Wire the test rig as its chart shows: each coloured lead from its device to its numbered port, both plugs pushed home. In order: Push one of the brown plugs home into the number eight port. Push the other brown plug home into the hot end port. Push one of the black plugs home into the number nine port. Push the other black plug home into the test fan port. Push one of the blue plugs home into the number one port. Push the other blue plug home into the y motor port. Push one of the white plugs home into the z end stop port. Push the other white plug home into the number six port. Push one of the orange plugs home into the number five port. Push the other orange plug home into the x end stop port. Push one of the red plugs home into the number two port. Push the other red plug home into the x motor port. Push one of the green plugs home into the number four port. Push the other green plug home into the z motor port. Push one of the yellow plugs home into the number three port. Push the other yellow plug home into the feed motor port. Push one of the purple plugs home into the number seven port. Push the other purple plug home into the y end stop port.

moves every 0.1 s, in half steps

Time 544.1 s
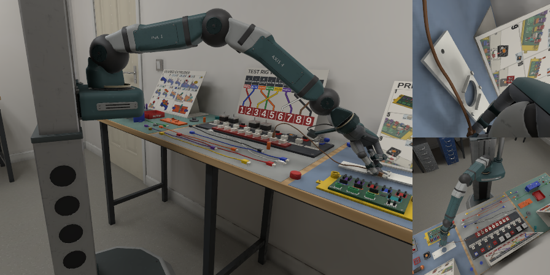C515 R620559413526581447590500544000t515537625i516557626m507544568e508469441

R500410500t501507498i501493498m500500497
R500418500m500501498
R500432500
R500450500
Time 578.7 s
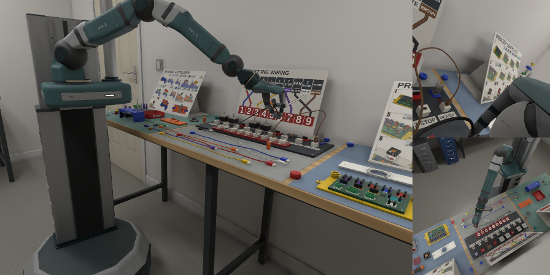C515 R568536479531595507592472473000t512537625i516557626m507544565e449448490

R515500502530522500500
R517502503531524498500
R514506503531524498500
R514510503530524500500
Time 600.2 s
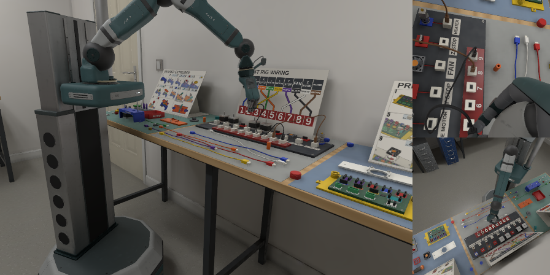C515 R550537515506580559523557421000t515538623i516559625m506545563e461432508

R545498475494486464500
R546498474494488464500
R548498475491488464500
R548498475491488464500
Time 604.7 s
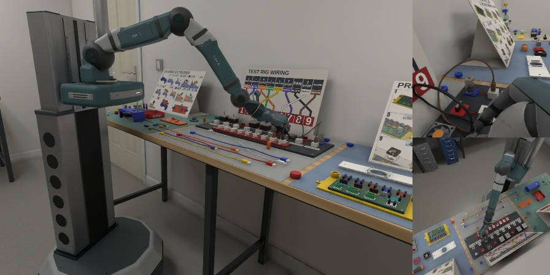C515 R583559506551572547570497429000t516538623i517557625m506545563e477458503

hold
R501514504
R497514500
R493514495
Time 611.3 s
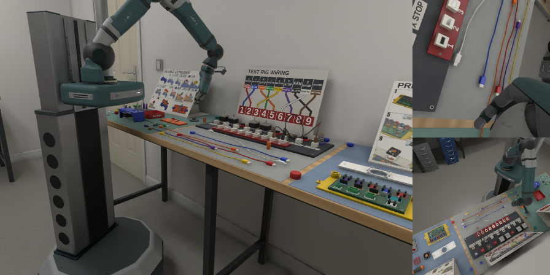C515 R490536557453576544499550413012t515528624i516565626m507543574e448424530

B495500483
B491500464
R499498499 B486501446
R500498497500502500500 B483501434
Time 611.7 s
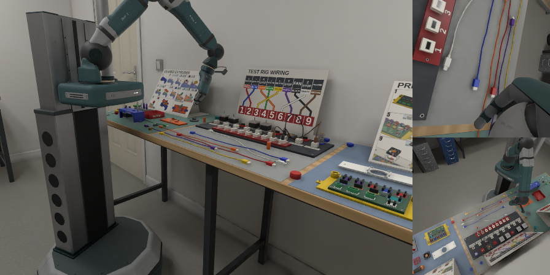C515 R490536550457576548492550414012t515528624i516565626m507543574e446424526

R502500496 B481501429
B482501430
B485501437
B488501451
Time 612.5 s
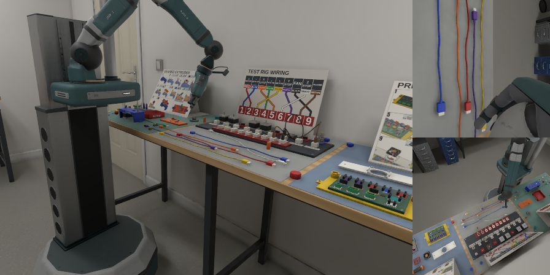C515 R488536527470576557472550418012t515528624i516565626m507543574e440424515

hold
hold
hold
hold
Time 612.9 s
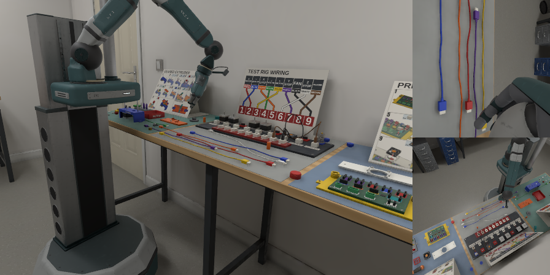C515 R488536528469576557472550418012t515528624i516565626m507543574e440424515

R500500500498504507500 B500500500
R501500501495506515500
R501500501492510524500
R501502501490512528500
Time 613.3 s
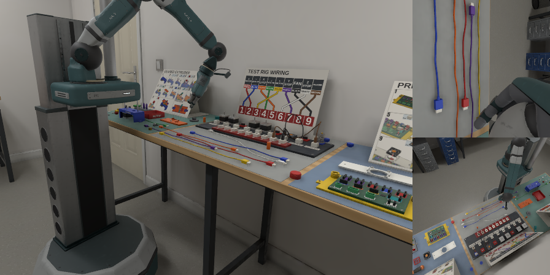C515 R488536528465575555465544418012t515528624i516565626m507543574e443427516

R501502501487512531500
R503504500487512531500
R503508500486512532500
R501514501486510532500
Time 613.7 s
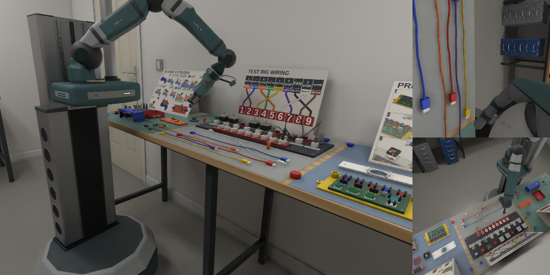C515 R488536528454572552449527418012t515528624i516565626m507543574e452437517

R501528501485510531500
R501542501485508531500
R503560500488508525500
R501572499491506519500
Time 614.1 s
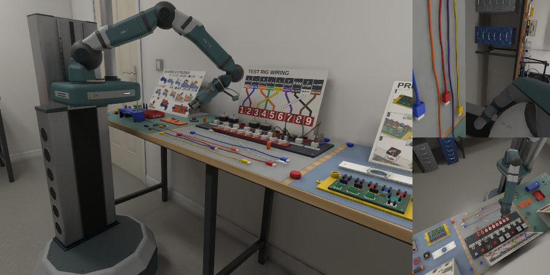C515 R488542529443567548441508419012t515528624i516565626m507543574e461452519

R500568500492504512500
R500554500
R500530500499500501500
R499510499
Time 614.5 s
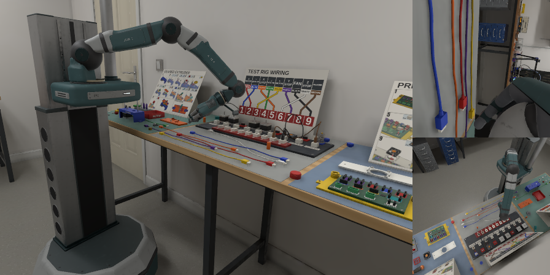C515 R488555529439564546439500420012t515528624i516565626m507543574e466464520

hold
hold
R503526494500502500500t500499500i499502500
R506554492
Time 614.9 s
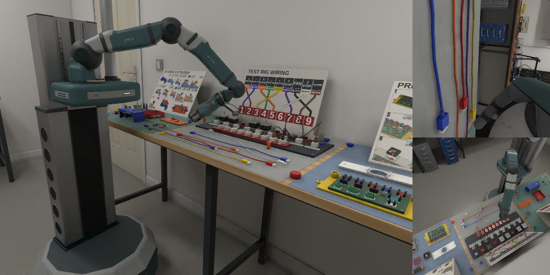C515 R488557528439564547439500421012t515528624i515566626m507543574e466465519

R506564492500502500500
R503552494
R500532497
hold
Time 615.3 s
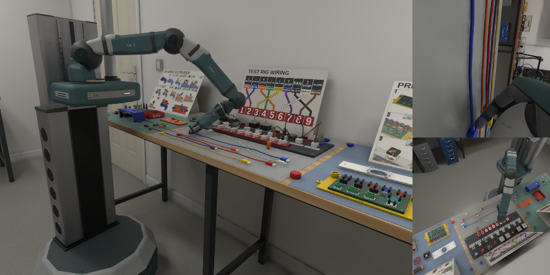C515 R489567527440564547438500421013t514527624i515567626m507543574e468474519

hold
Rt501505500i501494500
hold
Rt501505500i501493500
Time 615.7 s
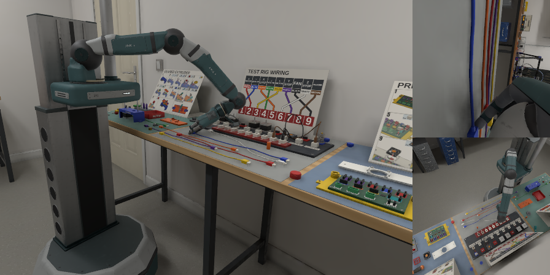C515 R489567527440564547438500421009t514530624i515566626m507543574e468474519

Rt501504500i501491499
Rt500504500i501490499
Rt500504500i501490499
Rt500504500i501489499
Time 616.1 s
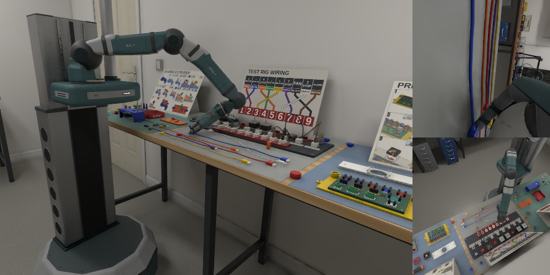C515 R489567527439564547438500421004t515534625i515563627m507543574e468474519

Rt500501500i501492498
Rt501507498i502486496m500500499
Rt502513495i504481493m500500497
R501500499t502517493i504477491
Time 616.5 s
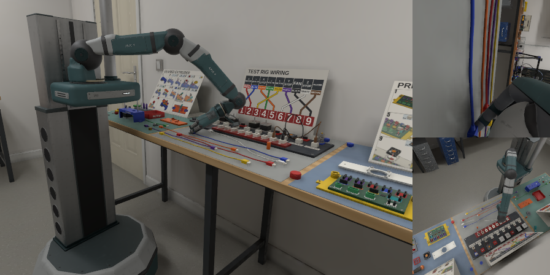C515 R489567527439564547438499421002t515535624i515561627m507543572e468474519

R503478500t502516494m500500497
R506450500502498496500t502518494m500500497
R514428506506496486500t502513496i503485495m500500497
R525426512512492478500t501509498i501489497m500500497
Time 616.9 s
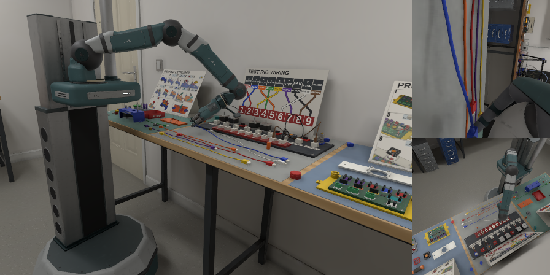C515 R491557528443567548440506420003t515534624i516559626m507544569e466466519

R535440517515488472500i502490497m500500497
R539458519515486469500t501510497m500500497
R542468519517486468500t502511497m500500497
R542472519514486468500
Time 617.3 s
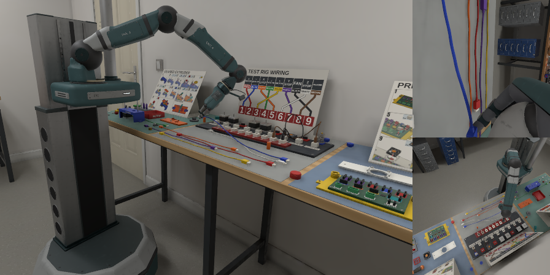C515 R500548532453572551451527417003t515533625i516559626m507544565e462454520

R540472517514486468500m500501498
R539472519514484468500
R539472519514484468500
R539474519513484467500
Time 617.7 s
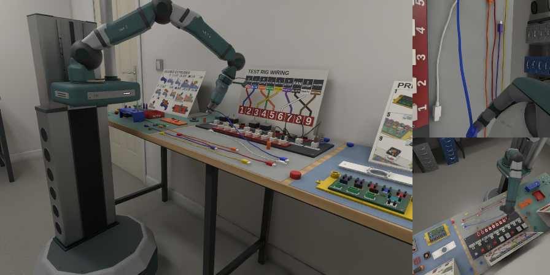C515 R508543536463576554469545416004t515533625i516559626m507545564e457445521

R540474517513484467500
R540474517511484468500t502512497i501489497m500500499
R538474517510484469500t502511497
R535476517508486471500i501489497
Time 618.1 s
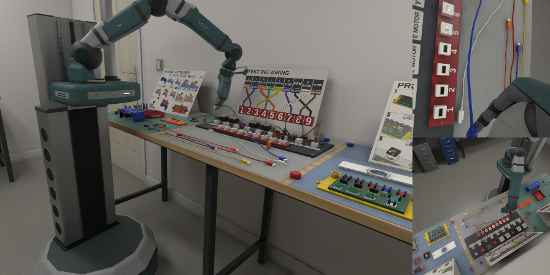C515 R517538540474578556490556418003t516534625i515560627m507545563e453439521

R528480512507488478500t501510497
R519486509503492483500
R510494505502496490500
R504496502
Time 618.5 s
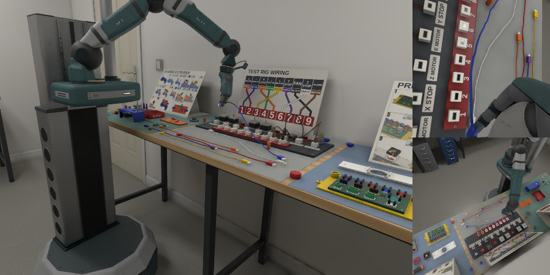C515 R520536542479579557500559419004t516534625i515560627m507545563e450435521

hold
R500500500500500500500
hold
hold
hold
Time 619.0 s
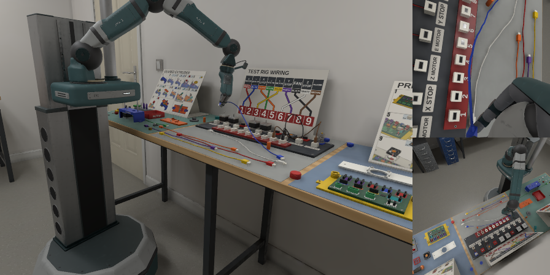C515 R520536542479579557500559419004t516534625i515560627m507545563e450435521

hold
R511500479502500490500
R523500460504498480500
R532498440505498470500
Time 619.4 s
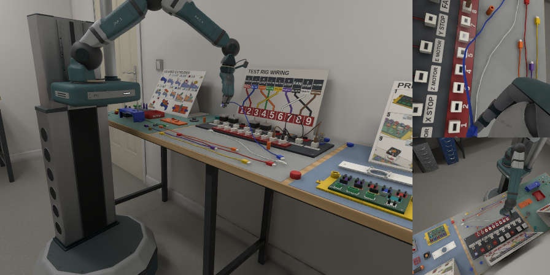C515 R524536537486580559506560420003t516534625i515560627m507545563e449434519

R538500432504498466500
R542500428503498462500t501511497i502488496
R544500424500496462500t501513496i502486495
R544498424499496460500t501514496i503484495
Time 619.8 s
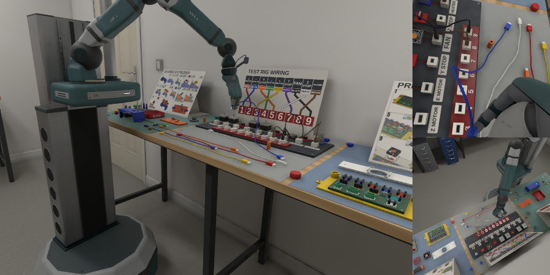C515 R533536523505580560523557421003t515534625i515559626m507545563e446430512

R544500424496496460500t501516494i503483494
R543500425493496460500t502518494i503482494
R543500422490496460500t502520493i503480493
R543500422489496461500t502519493
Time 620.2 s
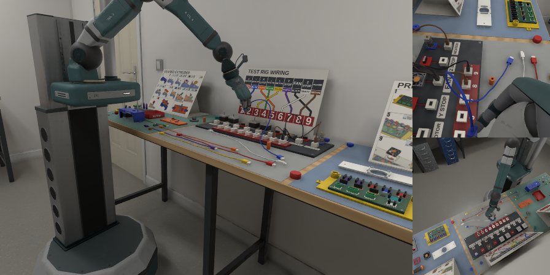C515 R543536508525579557540545420003t515534624i516559627m507545563e445429506

R543502425487496463500
R544502427484496463500i503480492
R541502427483496464500
R541502427482498465500
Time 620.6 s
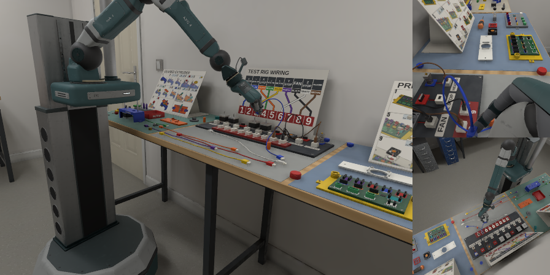C515 R553536493543575550551524418003t515534624i515559626m507545563e447432501

R542502428482498465500
R540502431480498467500
R535502438480498469500
R527500450485500475500
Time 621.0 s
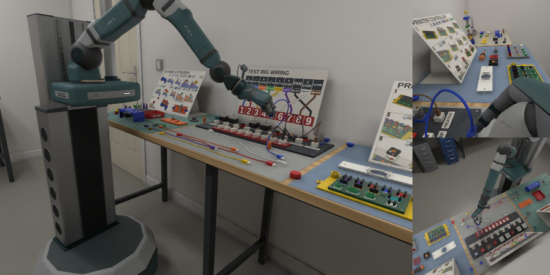C515 R562536480559570541556502417003t515534624i515559626m507545563e452438495

R520502463489500483500
R512502478493500490500t502516495i503483494
R505500490t502511497i502488496
Rt502509498i502490497
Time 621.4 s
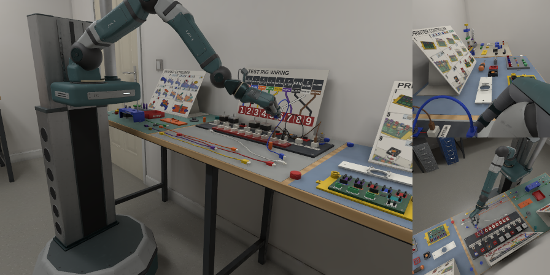C515 R564536476563568538555495417003t515534625i515559626m507545563e453441493

Rt502511497
hold
hold
B497500501
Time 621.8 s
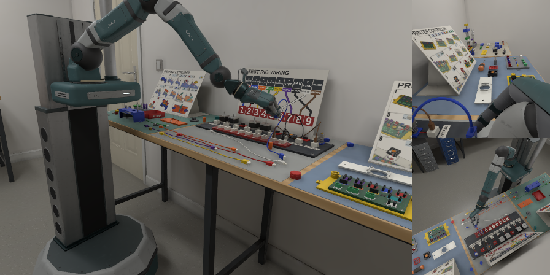C515 R564536476563568538555495417004t515533625i516559627m507545563e453441493

B489500505
B476500510
B461499517
B450499522
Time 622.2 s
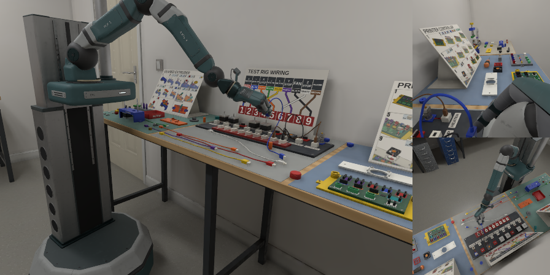C515 R557536490561568540558495419004t515533625i516559627m507545563e447441501

R497496503 B441499525
R499498501 B436499526
B434498528
B435498529
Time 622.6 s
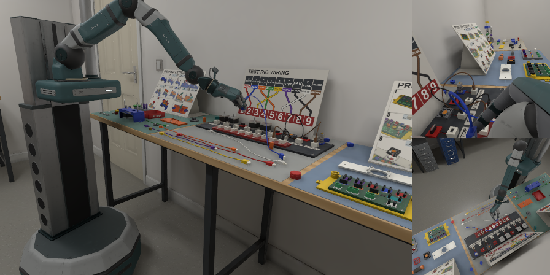C515 R537536520558568545564495424004t515533625i516559627m507545563e428441521

B440499525
B449499520
B460499517
R503502497 B472499513
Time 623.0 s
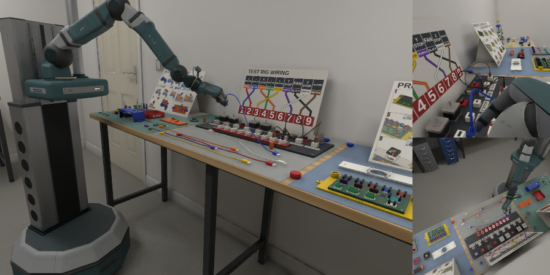C515 R521536541556568548569495428004t515533625i516559627m507545563e410441537

B486500505
hold
hold
hold
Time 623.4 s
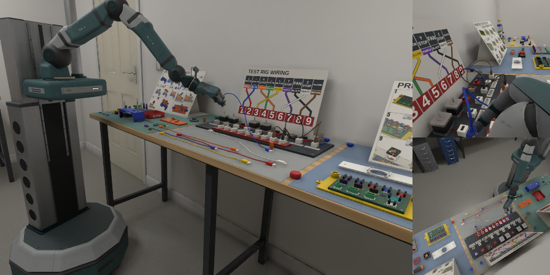C515 R520536542555568548569495428004t515533625i516559627m507545563e407441540

hold
hold
hold
R496518493500502500500
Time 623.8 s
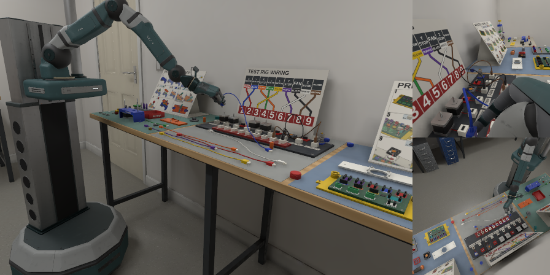C515 R519536542556568548569495428004t515533625i516559627m507545563e407441540

R491538484
R490554477500504500500
R491556476500504500500
R491550478500504500500
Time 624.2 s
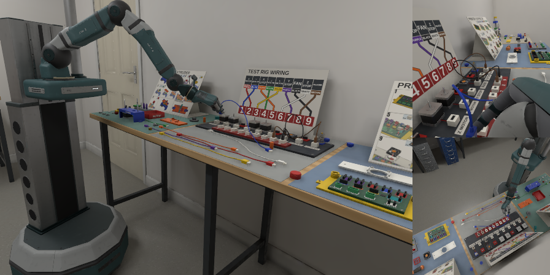C515 R517547538557568547567495426004t515533625i516559627m507545563e410446538

R492538483
R496520490
hold
hold
hold
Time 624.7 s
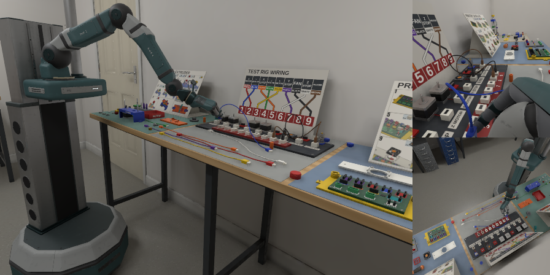C515 R517550536557568546566495425004t515533625i516559627m507545563e412449537

hold
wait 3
R506506516499496501500
R511516533497492503500
R510526532497492503500
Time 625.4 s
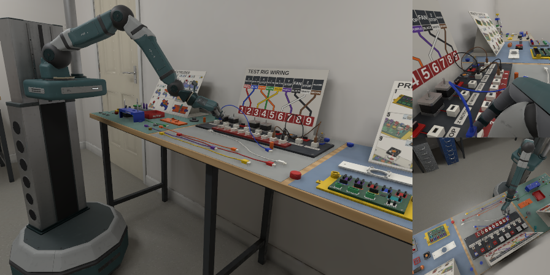C515 R518552541555569547569495428004t515533625i516559627m507545563e413451538

R506530519
R503520506
hold
hold
hold
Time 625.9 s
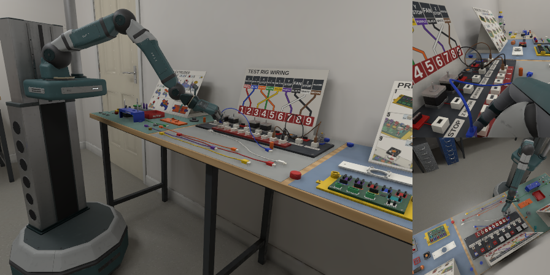C515 R519556542554570547570495428004t515533625i516559627m507545563e414454539

R500502500
R499508501
R499510501
R499510501
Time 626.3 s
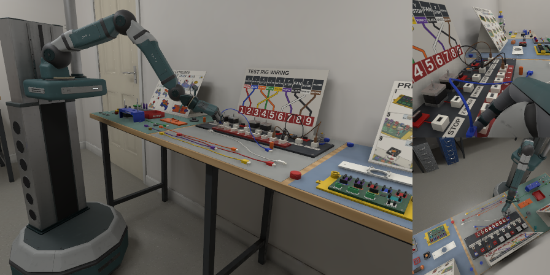C515 R519557542554569548570495428004t516533625i516559627m507545563e415455539

hold
Rt502512496
Rt502514495i501488496
Rt502515495i502486495
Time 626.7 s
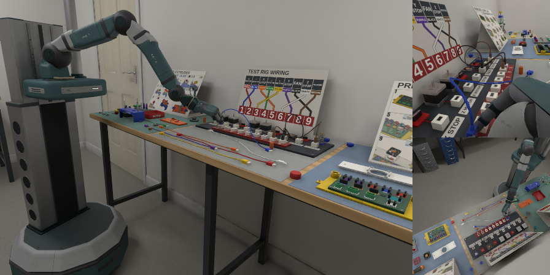C515 R518557542554569548570495428003t516535624i515560627m507545563e415455539

Rt501516495i502483495
Ri503482494
R499504501t502522492i504476491
R501508504500498500500t503527488i506470487
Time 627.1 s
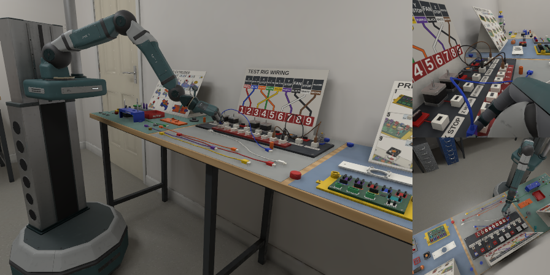C515 R518557542554569548570495428002t516535624i516560627m507545563e415455539

R504510507t502528487i505470486
R503510506
R500512503t502527488i506469486
R494512500
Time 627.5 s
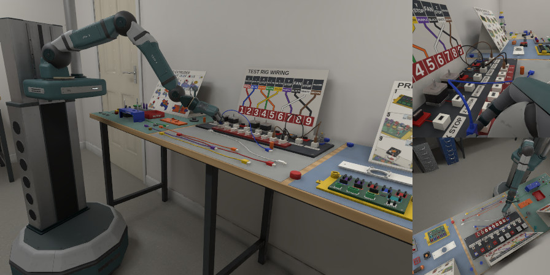C515 R519558543554569548570494429001t517537624i516561627m507545563e415456539

R493514498
R494514500
R497514503
R501516507
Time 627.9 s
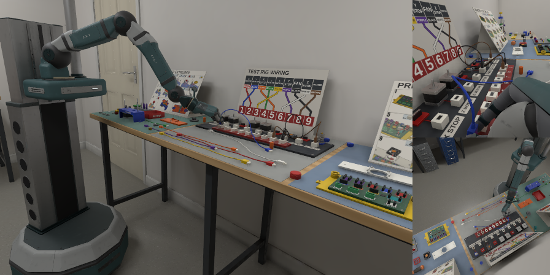C515 R518558542555569547570494429001t517537624i515561627m507545563e415456539

R502516509
R502518509
R500518506
R494518500t500525489
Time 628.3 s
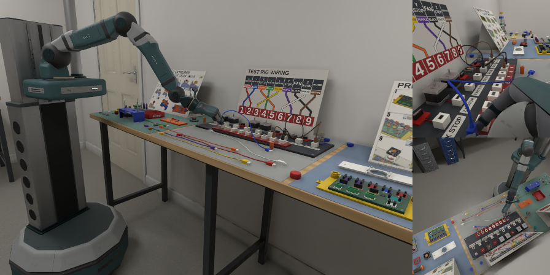C515 R519558543555569548570494429001t517537624i515561627m507545563e415456539

R492518500500500503500
hold
R497518503
R498518504
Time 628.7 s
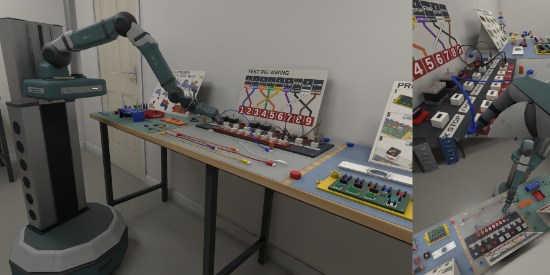C515 R518559542555569547570493429001t517537624i515561627m507545563e415456539

R500518506
hold
R498514504
R498506504
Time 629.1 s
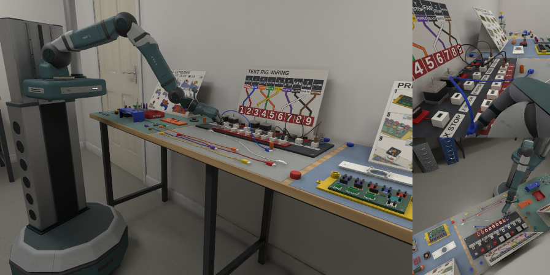C515 R518559542555569548570494429001t517537624i515561627m507545563e416457539

R501502504
R501502504
hold
hold
